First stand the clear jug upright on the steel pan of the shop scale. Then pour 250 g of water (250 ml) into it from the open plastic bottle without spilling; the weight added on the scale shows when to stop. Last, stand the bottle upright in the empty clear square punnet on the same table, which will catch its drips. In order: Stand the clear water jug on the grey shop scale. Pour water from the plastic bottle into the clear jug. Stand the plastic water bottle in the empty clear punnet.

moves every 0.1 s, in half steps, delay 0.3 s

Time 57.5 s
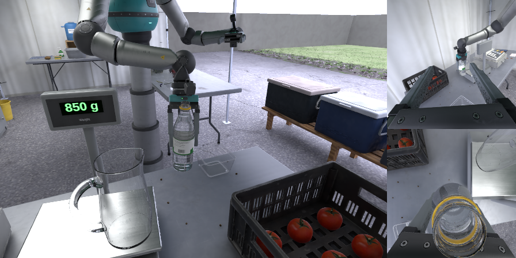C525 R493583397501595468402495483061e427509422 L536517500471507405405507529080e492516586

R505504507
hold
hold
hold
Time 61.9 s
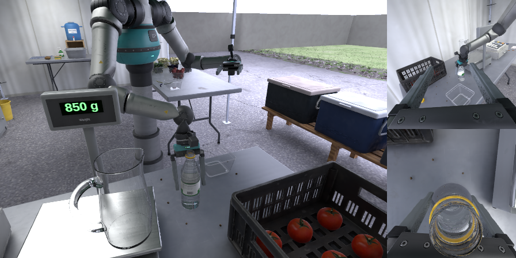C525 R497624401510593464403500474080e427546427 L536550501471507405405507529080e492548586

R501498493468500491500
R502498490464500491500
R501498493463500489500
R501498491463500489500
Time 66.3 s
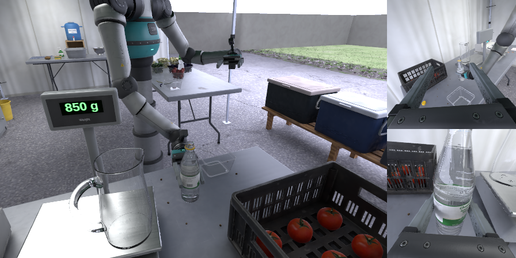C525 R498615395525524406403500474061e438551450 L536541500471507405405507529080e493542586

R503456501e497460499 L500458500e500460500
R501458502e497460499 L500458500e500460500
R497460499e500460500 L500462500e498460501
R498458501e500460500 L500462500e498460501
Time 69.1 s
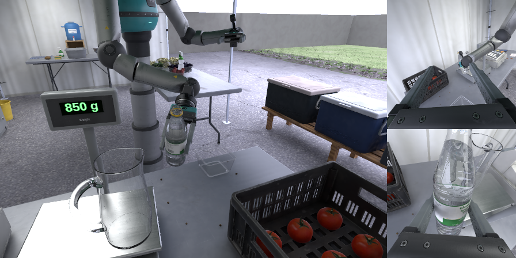C525 R484581389478556420402486517061e434522441 L536517500471507405405507529080e492516586

R469474489521528509500
R464476487522528506500
R459478485521526504500
R449482482520526502500
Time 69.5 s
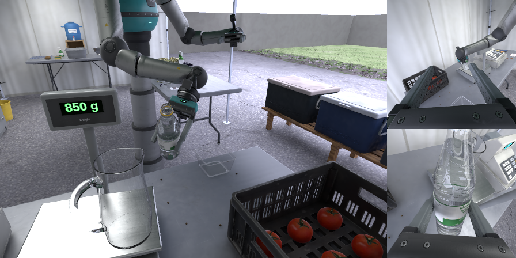C525 R478576387459566436409476533061e438520438 L536517500471507405405507529080e492516586

R447482481522526502500
R452484483525522498500
R465486489527516497500
R481488497524508496500
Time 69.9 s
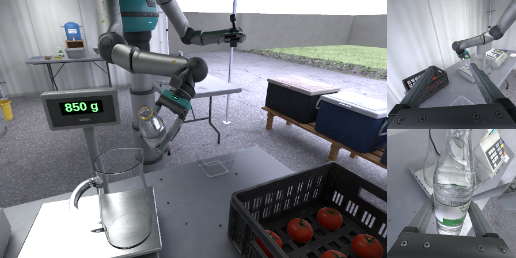C525 R468572383447573458418467546061e438517433 L536517500471507405405507529080e492516586

R496490502520504496500
R502492504514500498500
R501494502508500499500
R501496502504500498500
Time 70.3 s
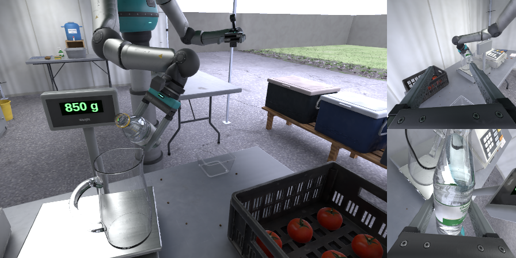C525 R462570381445581479422460547061e437514428 L536517500471507405405507529080e492516586

hold
hold
hold
hold
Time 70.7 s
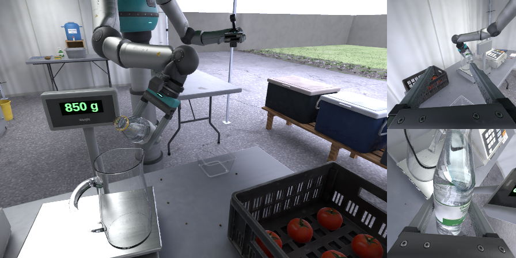C525 R462569382446583484421458545061e437512427 L536517500471507405405507529080e492516586

R500498500
hold
R500498500
hold
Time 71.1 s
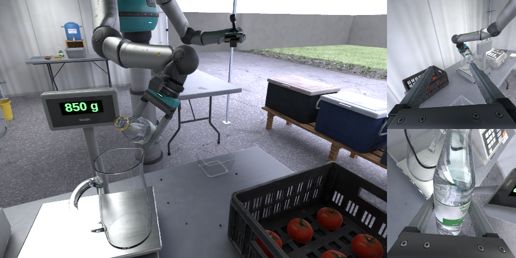C525 R462569382446583484421458545061e437512427 L536517500471507405405507529080e492516586

hold
hold
hold
hold
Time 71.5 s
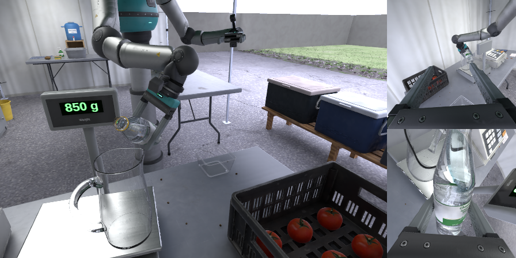C525 R462569382446583484421458545061e437512427 L536517500471507405405507529080e492516586

hold
R502494506516500498500
R503490512530500494500
R503486512530500494500
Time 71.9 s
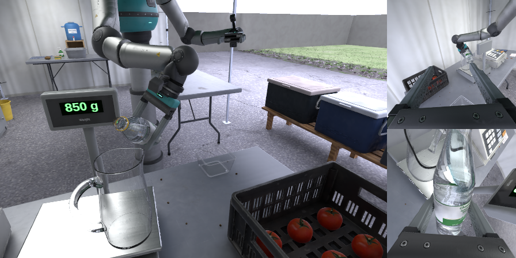C525 R462569382446583484421458545061e437512427 L536517500471507405405507529080e492516586

R504488514524500496500
R504488514523500497500e502478478
R503488512522500495500e497472471
R499488509522500495500e498472475
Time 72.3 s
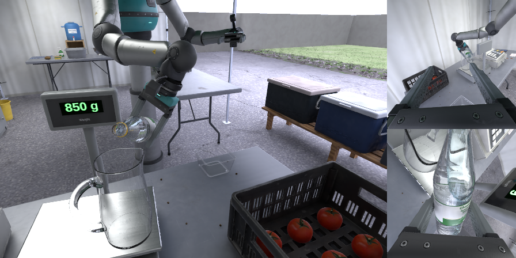C525 R462568384449586500420453536061e439510425 L536517500471507405405507529080e492516586

R501488508522500495500e504474479
R501488508520500496500e508478482
R502488506516500498500e507480486
R502490504512500497500
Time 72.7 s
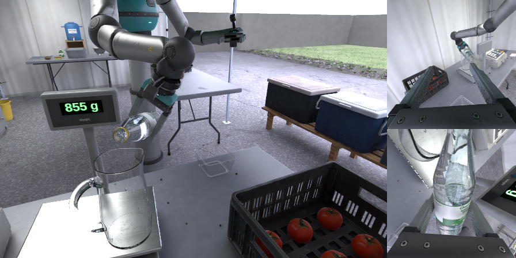C525 R462566386452587514418450528061e439505420 L536517500471507405405507529080e492516586

R501492502
R500494500504500498500
R500496500504500500500
R500496500
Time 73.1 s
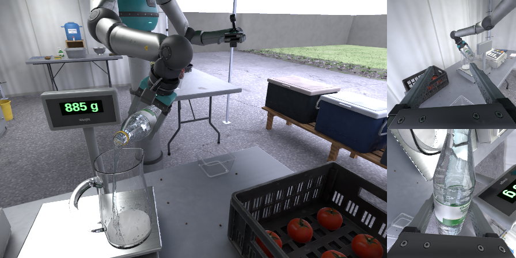C525 R463564387454586524417449522061e441501417 L536517500471507405405507529080e492516586

R501496502502500499500
R501494502504500498500
hold
R502494499504500498500
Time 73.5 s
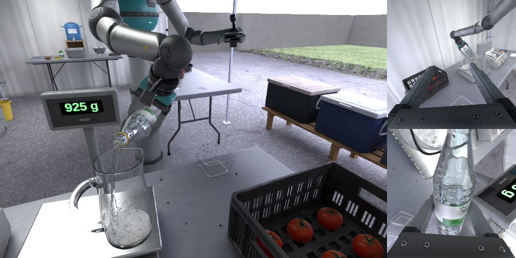C525 R463564387454585526417449521061e441501417 L536517500471507405405507529080e492516586

Re501490493
R500496500503500501500
R498496501503500501500
R501496502504500498500
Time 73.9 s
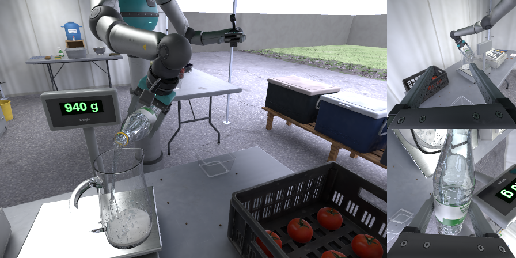C525 R463563388455585529416449520061e442500417 L536517500471507405405507529080e492516586

R501494502
R500494500502500499500
R500496500
R502498499502500499500
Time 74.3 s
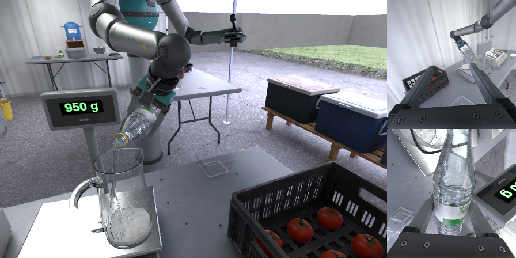C525 R463563388455584530416449519061e442499416 L536517500471507405405507529080e492516586

hold
hold
hold
hold
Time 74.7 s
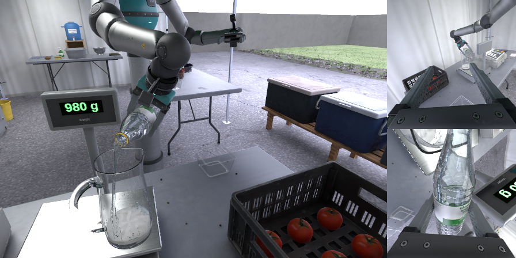C525 R463562388456584532416449518061e443498416 L536517500471507405405507529080e492516586

hold
hold
hold
R500496500503500501500
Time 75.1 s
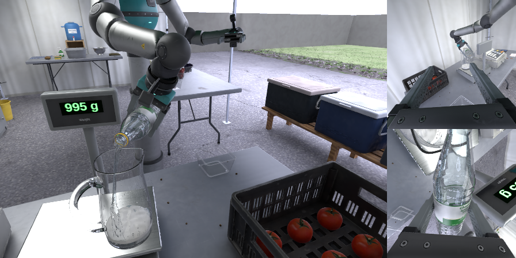C525 R463562388456584531416449518061e443498416 L536517500471507405405507529080e492516586

R501494502504500500500
R501494502504500498500
hold
hold
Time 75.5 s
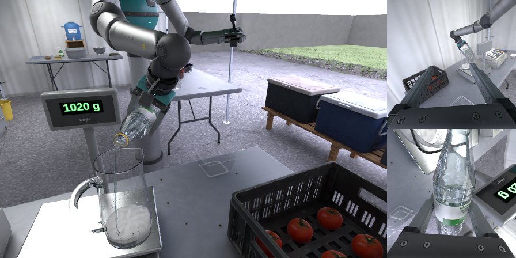C525 R463562388455583533416448517061e443498416 L536517500471507405405507529080e492516586

hold
hold
hold
hold
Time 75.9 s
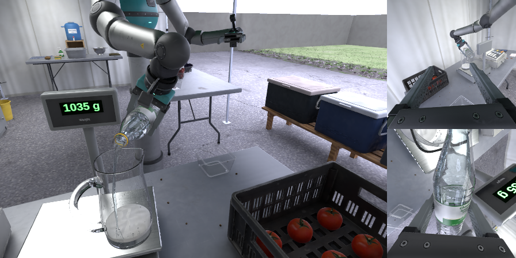C525 R463562388456583534416449517061e443497415 L536517500471507405405507529080e492516586

hold
hold
R500496500502500499500
Re499492492
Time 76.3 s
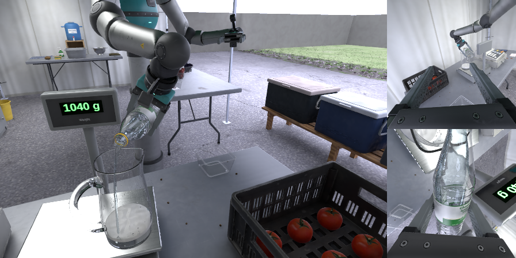C525 R463562388456583534416449517061e443497415 L536517500471507405405507529080e492516586

hold
hold
hold
hold
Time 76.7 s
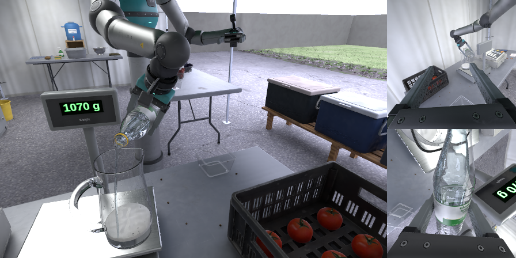C525 R463561388456583534416449516061e443497415 L536517500471507405405507529080e492516586

hold
hold
hold
hold
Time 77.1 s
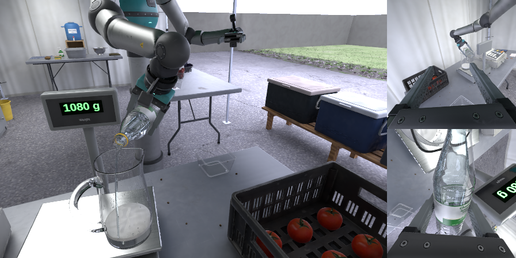C525 R463561388456583534416449516061e443496415 L536517500471507405405507529080e492516586

R500500500498500501500
R501510497484500504500
R500520494470500506500
R499522492464500506500
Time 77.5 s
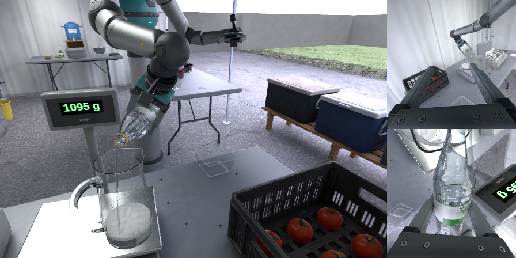C525 R463561388456583534416449516061e443496415 L536517500471507405405507529080e492516586

R498520490464500506500
R499516487466500506500
R498514484466500506500
R497510482464500508500
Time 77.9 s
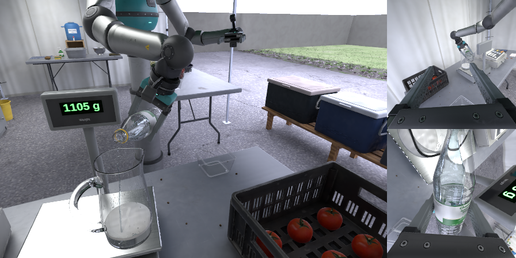C525 R463566386452587515418450528061e438500416 L536517500471507405405507529080e492516586

R498508484468500507500
R501504491480500504500
R499500498494500500500
hold
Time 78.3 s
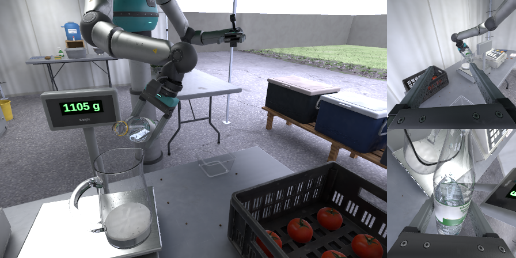C525 R462569383447585492421455541061e435503418 L536517500471507405405507529080e492516586

hold
hold
hold
hold
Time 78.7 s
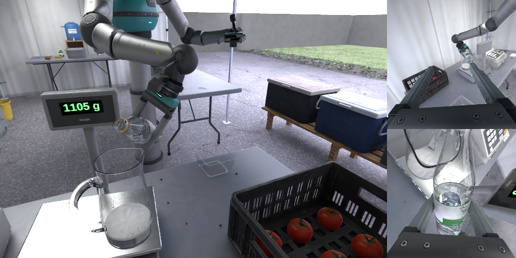C525 R462569382447584487421457543061e434504418 L536517500471507405405507529080e492516586

hold
hold
hold
hold
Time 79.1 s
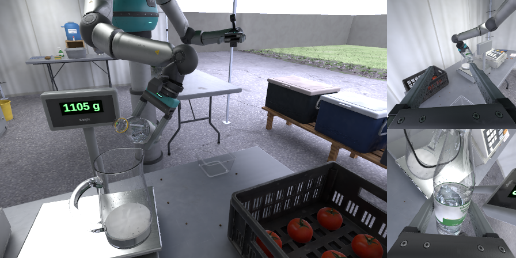C525 R462569382447584487421456543061e434504418 L536517500471507405405507529080e492516586

hold
hold
hold
hold
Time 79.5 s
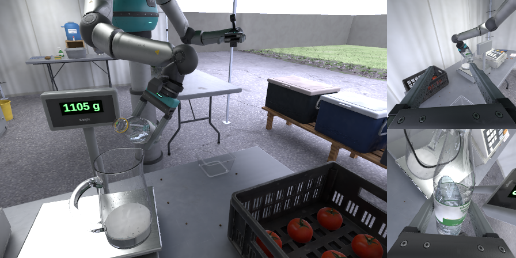C525 R462569382447584487421456543061e434504418 L536517500471507405405507529080e492516586

hold
hold
hold
hold
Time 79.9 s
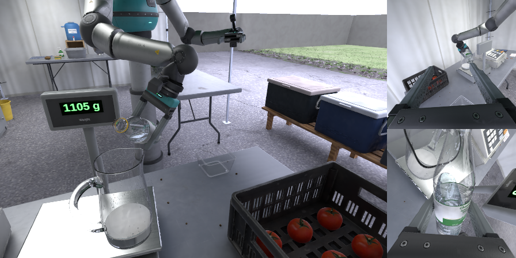C525 R462569382447584487421456543061e434504418 L536517500471507405405507529080e492516586

hold
hold
hold
hold
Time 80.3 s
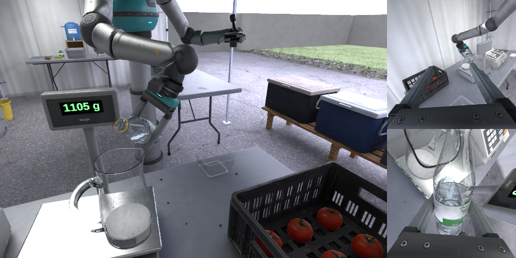C525 R462569382447584487421456543061e434504418 L536517500471507405405507529080e492516586

hold
hold
hold
hold
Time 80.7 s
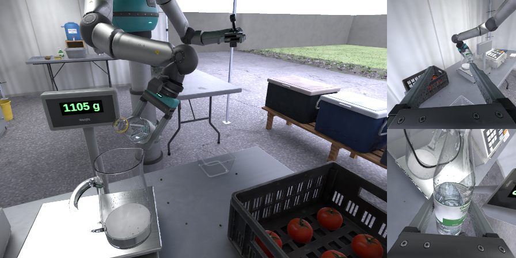C525 R462569382447584487421456543061e434504418 L536517500471507405405507529080e492516586

hold
hold
hold
hold
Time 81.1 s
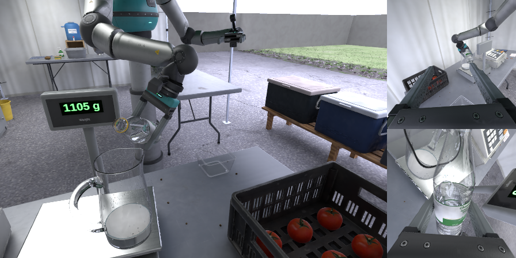C525 R462569382447584487421456543061e434504418 L536517500471507405405507529080e492516586

hold
hold
hold
hold
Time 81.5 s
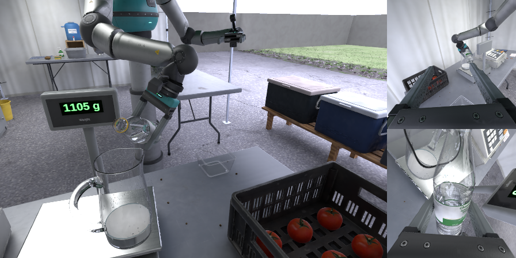C525 R462569382447584487421456543061e434504418 L536517500471507405405507529080e492516586

hold
hold
hold
hold
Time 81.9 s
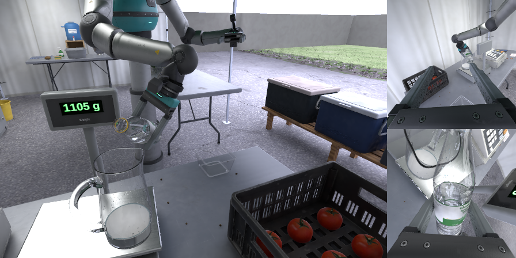C525 R462569382447584487421456543061e434504418 L536517500471507405405507529080e492516586

hold
hold
hold
hold
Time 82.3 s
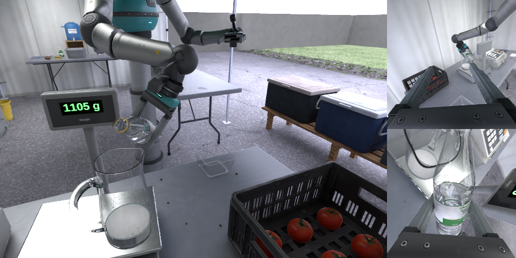C525 R462569382447584487421456543061e434504418 L536517500471507405405507529080e492516586

hold
hold
hold
hold
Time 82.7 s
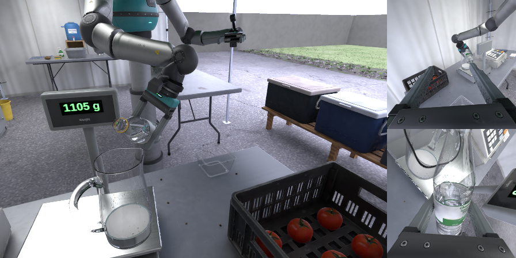C525 R462569382447584487421456543061e434504418 L536517500471507405405507529080e492516586

hold
hold
hold
hold
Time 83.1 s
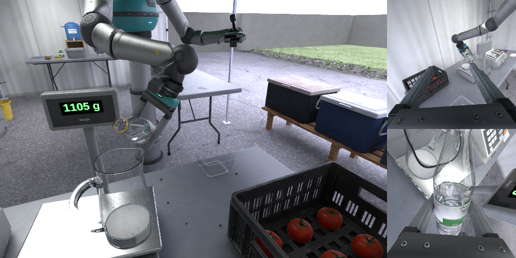C525 R462569382447584487421456543061e434504418 L536517500471507405405507529080e492516586

hold
hold
hold
hold
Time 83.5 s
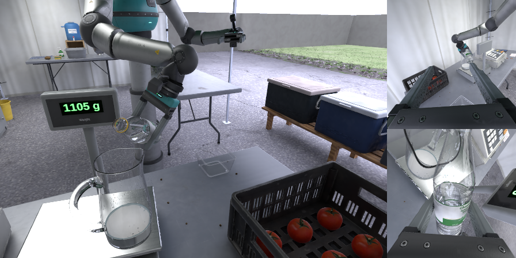C525 R462569382447584487421456543061e434504418 L536517500471507405405507529080e492516586

hold
hold
hold
hold
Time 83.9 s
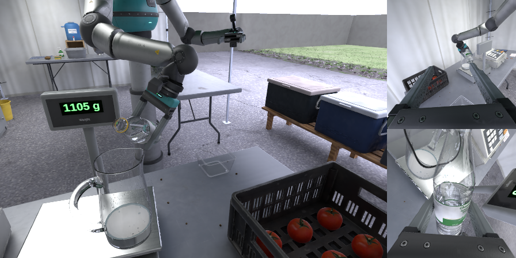C525 R462569382447584487421456543061e434504418 L536517500471507405405507529080e492516586

hold
hold
hold
hold
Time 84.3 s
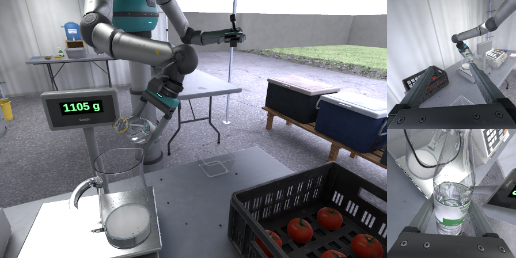C525 R462569382447584487421456543061e434504418 L536517500471507405405507529080e492516586

hold
hold
hold
hold
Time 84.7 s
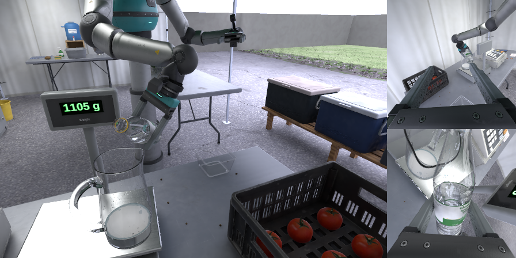C525 R462569382447584487421456543061e434504418 L536517500471507405405507529080e492516586

hold
hold
hold
hold
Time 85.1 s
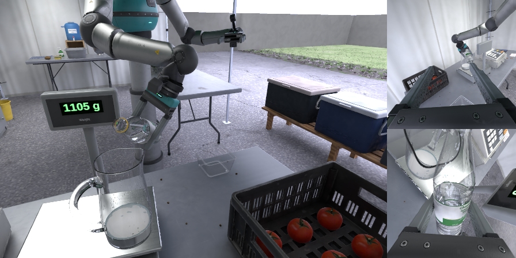C525 R462569382447584487421456543061e434504418 L536517500471507405405507529080e492516586

hold
hold
hold
hold
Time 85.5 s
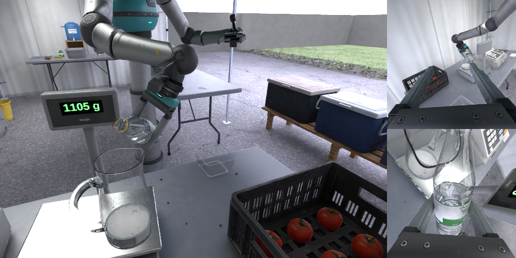C525 R462569382447584487421456543061e434504418 L536517500471507405405507529080e492516586

hold
hold
hold
hold
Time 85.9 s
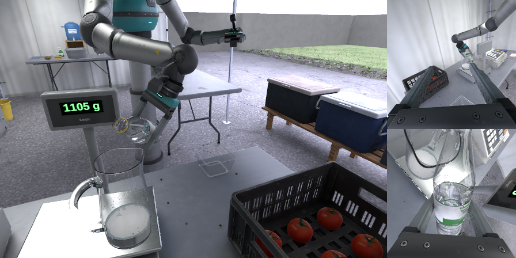C525 R462569382447584487421456543061e434504418 L536517500471507405405507529080e492516586

hold
hold
hold
hold
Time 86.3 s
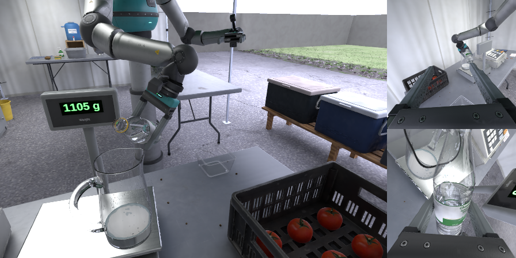C525 R462569382447584487421456543061e434504418 L536517500471507405405507529080e492516586

hold
R500500500496500502500
R499502498492500501500
R501504497486500502500
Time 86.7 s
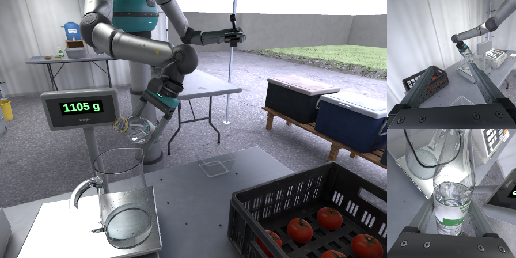C525 R462569382447584487421456543061e434504418 L536517500471507405405507529080e492516586

R501504497480500504500
R510506502474496504500
R522510506472490505500
R541512515473482503500
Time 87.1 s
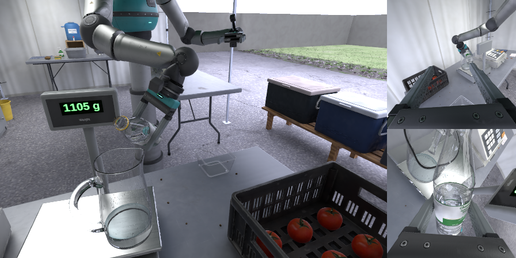C525 R462570381445581480422459547061e434505419 L536517500471507405405507529080e492516586

R557510522475476502500
R562510535478472498500
R561510544479470496500
R557510554480470493500
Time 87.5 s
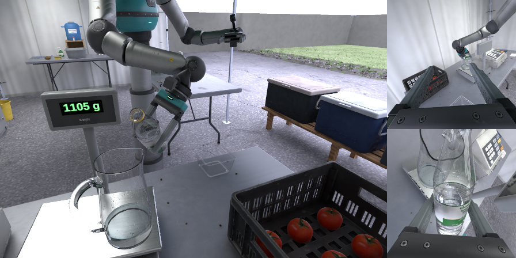C525 R468572383446573458418467547061e436508423 L536517500471507405405507529080e492516586

R554508562484470492500
R554508567484470492500
R554508567483470490500
R554508568483470490500
